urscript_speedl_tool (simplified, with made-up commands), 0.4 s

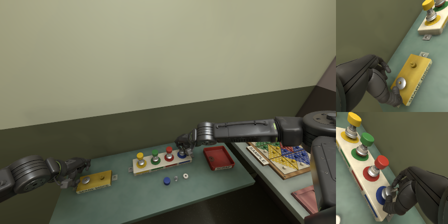R 67 506 413, 0 100 0, -62 0 79, 14, tips 14 21 91, 15 56 91, 5 38 54, -8 35 48, -18 35 44. L -330 500 287, 0 100 0, -14 0 -99, 23, tips 13 -14 90, 14 -64 92, 5 -37 62, -8 -34 55, -18 -33 50. Base. Camera 1317, 0 56 83, 100 0 0

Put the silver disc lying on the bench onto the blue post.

right: speedl(in_tool([-0.001, 0.000, 0.020, 0.00, 0.00, 0.00]), a=5)
right: rq_move(222)
right: set_thumb([0.000, -0.003, 0.001])
right: set_index([0.000, 0.000, 0.000])
right: set_middle([0.000, 0.000, 0.000])
right: set_ring([0.000, 0.000, 0.000])
right: set_little([0.000, 0.000, 0.000])
left: speedl(in_tool([0.000, 0.000, 0.000, 0.00, 0.00, 0.00]), a=5)
left: rq_move(180)
left: set_thumb([0.000, 0.000, 0.000])
left: set_index([0.000, 0.000, 0.000])
left: set_middle([0.000, 0.000, 0.000])
left: set_ring([0.000, 0.000, 0.000])
left: set_little([0.000, 0.000, 0.000])
set_base([0.000, 0.000, 0.000])
